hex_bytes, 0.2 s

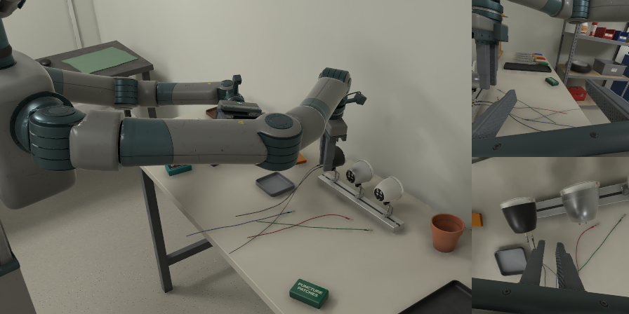R 200 780 1268, -5 99 11, 19 12 -97, 21. L 1 712 1328, 29 14 -94, -90 -30 -33, 128. Camera 912, -4 50 86, 100 7 0

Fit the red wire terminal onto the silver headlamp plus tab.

8338FD80D7EC8469BCD5A800800800800800800000
